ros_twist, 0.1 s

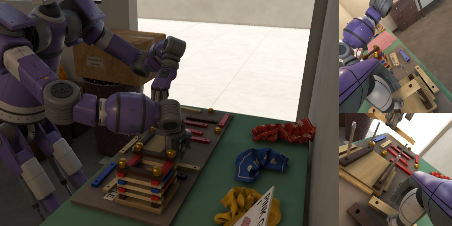R 573 -66 46, 0 0 -100, 0 100 0, 27, tips 15 26 124, 23 68 126, 7 68 126, -10 40 66. L 452 77 154, 0 0 -100, 0 100 0, 15, tips 15 -32 124, 24 -62 125, 7 -62 125, -11 -43 56. Base. Camera 922 -1007 634, -34 85 -39, 93 37 1

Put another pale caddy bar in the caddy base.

right_twist: {linear: {x: 0.000, y: 0.001, z: -0.009}, angular: {x: 0.00, y: 0.00, z: 0.00}}
right_gripper: {position: 0.027}
right_thumb: {thumb_x: 0.000, thumb_y: 0.000, thumb_z: 0.000}
right_index: {index_x: 0.000, index_y: 0.000, index_z: 0.000}
right_middle: {middle_x: 0.000, middle_y: 0.000, middle_z: 0.000}
right_ring: {ring_x: 0.000, ring_y: 0.000, ring_z: 0.000}
left_twist: {linear: {x: 0.000, y: 0.001, z: -0.010}, angular: {x: 0.00, y: 0.00, z: 0.00}}
left_gripper: {position: 0.000}
left_thumb: {thumb_x: 0.000, thumb_y: 0.000, thumb_z: 0.000}
left_index: {index_x: 0.000, index_y: 0.000, index_z: 0.000}
left_middle: {middle_x: 0.000, middle_y: 0.000, middle_z: 0.000}
left_ring: {ring_x: 0.000, ring_y: 0.000, ring_z: 0.000}
cmd_vel: {linear: {x: 0.000, y: 0.000}, angular: {z: 0.00}}
